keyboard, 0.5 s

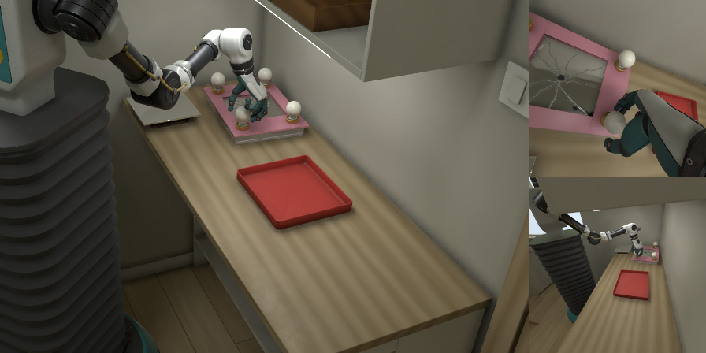R -10 940 1751, -37 93 -1, 93 37 2, 55, tips 15 12 124, 24 82 125, 6 82 125, -10 40 66, -21 39 59. Base. Camera 1033, 3 55 83, 100 -6 0

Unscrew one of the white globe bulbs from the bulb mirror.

> w1 e61
